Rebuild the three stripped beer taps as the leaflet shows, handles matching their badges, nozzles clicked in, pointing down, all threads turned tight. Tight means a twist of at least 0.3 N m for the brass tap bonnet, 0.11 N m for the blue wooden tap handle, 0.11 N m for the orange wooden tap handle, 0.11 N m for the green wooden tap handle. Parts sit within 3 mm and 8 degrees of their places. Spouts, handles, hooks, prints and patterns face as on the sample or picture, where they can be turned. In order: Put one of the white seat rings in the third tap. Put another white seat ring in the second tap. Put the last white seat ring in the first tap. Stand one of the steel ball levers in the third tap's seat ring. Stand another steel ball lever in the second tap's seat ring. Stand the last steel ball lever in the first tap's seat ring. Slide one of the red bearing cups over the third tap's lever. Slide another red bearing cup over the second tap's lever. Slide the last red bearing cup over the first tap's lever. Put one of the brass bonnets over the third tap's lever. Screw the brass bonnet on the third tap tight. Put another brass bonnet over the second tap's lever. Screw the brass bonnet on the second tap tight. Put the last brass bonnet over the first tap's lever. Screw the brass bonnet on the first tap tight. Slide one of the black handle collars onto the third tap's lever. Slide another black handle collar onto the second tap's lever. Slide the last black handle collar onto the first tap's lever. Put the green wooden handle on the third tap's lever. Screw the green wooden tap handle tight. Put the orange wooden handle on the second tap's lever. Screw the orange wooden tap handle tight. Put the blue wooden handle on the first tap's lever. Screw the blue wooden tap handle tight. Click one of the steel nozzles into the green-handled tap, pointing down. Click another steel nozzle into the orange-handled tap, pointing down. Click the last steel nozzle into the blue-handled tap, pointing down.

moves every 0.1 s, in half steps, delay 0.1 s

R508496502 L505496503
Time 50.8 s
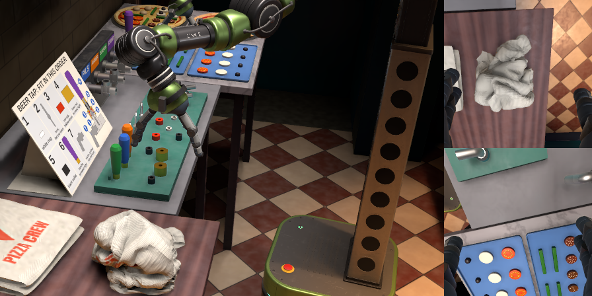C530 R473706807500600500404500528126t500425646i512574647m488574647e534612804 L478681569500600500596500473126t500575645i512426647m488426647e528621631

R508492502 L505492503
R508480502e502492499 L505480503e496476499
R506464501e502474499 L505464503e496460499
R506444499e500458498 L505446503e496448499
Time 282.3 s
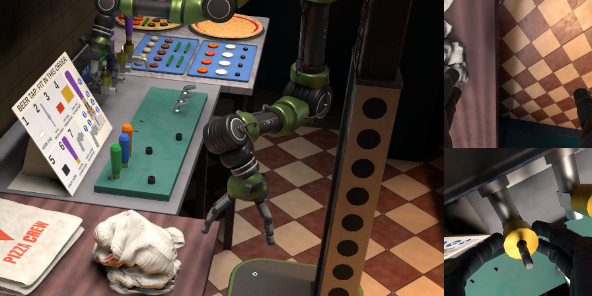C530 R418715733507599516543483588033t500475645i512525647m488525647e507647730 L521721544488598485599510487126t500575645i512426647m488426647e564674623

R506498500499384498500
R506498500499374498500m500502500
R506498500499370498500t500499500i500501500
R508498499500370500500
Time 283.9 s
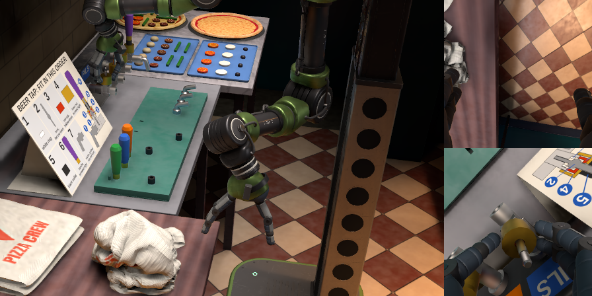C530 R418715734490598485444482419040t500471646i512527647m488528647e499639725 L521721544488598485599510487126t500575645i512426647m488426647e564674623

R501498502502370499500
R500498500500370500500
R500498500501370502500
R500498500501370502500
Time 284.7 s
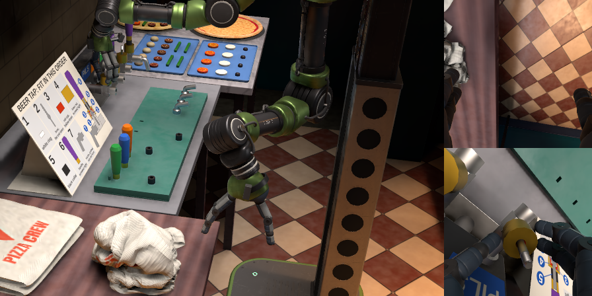C530 R417715733515598490578482441040t500471646i512527647m488528647e510650726 L521721544488598485599510487126t500575645i512426647m488426647e564674623

hold
hold
hold
R500496500499502498500t500505500i500496500m500496500
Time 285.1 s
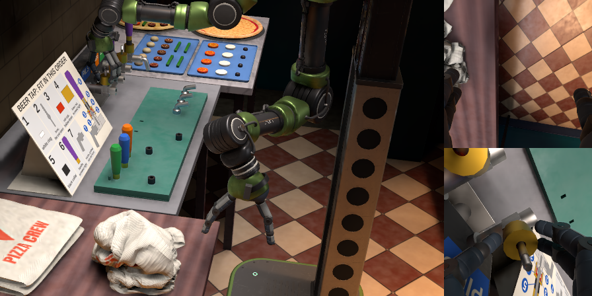C530 R418715734514599492585483450039t500472646i512527647m488528647e511651726 L521721545488598485599510487126t500575645i512426647m488426647e564674623

Rt500506500i500495500m500495500
R500498500499504498500i500495500m500495500
Rt500501500i500495500m500495500
R504498501500504500500t500507498i500495499m500495499
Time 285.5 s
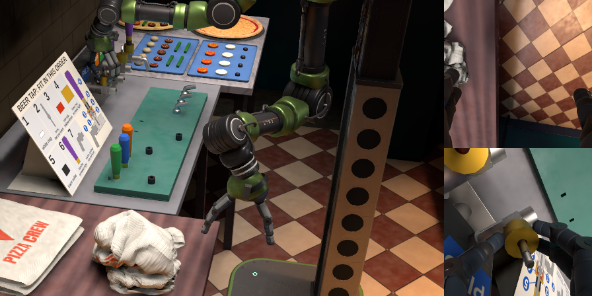C530 R417715734515599491584483449031t500476646i512525647m488525647e510651726 L521721544488598485599510487126t500575645i512426647m488426647e564674623

R504498501500510500500t500519492i500486495m500486495
R504500501500546500500t500530486i500478492m500478492
R505500503500588500500t500532484i500476491m500477491
R507498502500622500500i500476491m500477491
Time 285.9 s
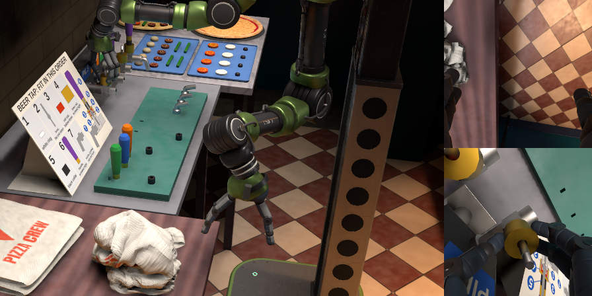C530 R417715734513598488571483432027t500479645i512523646m488523646e509650725 L521721545488598485599510487126t500575645i512426647m488426647e564674623

R509498501500634500500
R508496499500638500500t500529486m500476491
R508496498502636499500
R508498498501636497500
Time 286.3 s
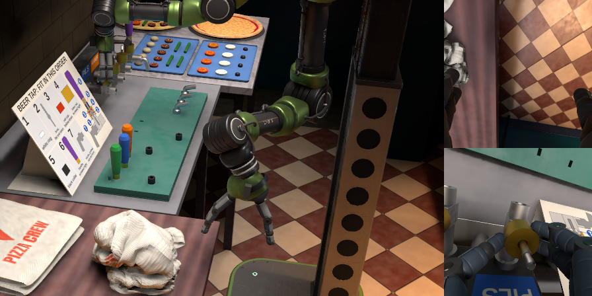C530 R418715734500598482501482402027t500479645i512523646m488522646e504645725 L521721545488598485599510487126t500575645i512426647m488426647e564674623

R507498496499636498500
R505496496500638500500
R505496496500638500500
R504496494499638498500
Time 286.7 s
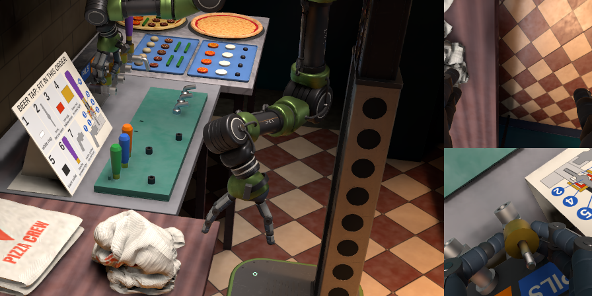C530 R419715734487598488429482432027t500479645i512523646m488522646e497637726 L521721545488598485599510487126t500575645i512426647m488426647e564674623

R503496495499636498500
R503496495499636498500
R501496496500636500500
R501496496498638501500
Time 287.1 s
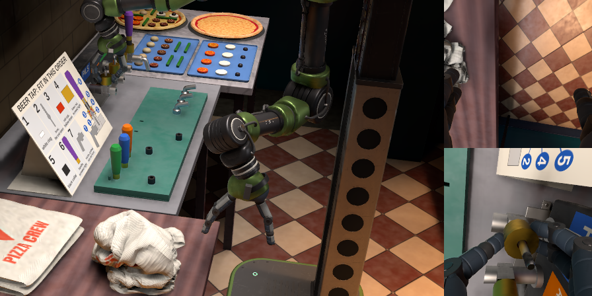C530 R419715733483599501402483504027t500478645i512522646m488522646e493630728 L521721544488598485599510487126t500575645i512426647m488426647e564674623

R499496496499638503500
R497496497498638501500
R497496497498638501500
R496496499498638501500
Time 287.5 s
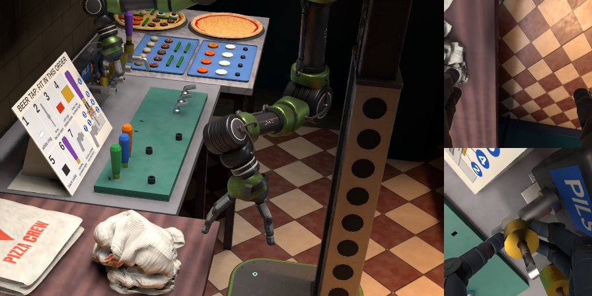C530 R419715733489598513435483574027t500478645i512522646m488522646e496635730 L521721544488598485599510487126t500575645i512426647m488426647e564674623

R496496499499634503500
R496496501499622503500
R496496501499606503500
R499496503501596502500
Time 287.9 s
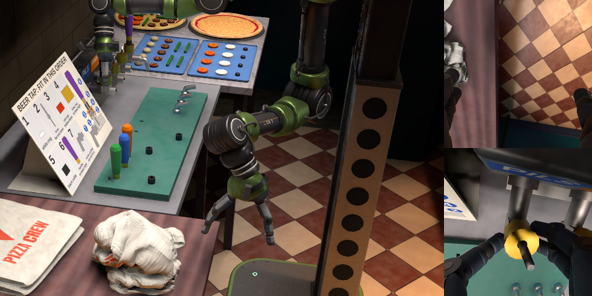C530 R418715732500599517500483599027t500479644i512521646m488523647e503643731 L521722544488598485599510487126t500575645i512426647m488426647e564674623

R501498502501588502500 L503498501
R503498501501564502500m500474489
hold
Rt500528487i500482492m500471488
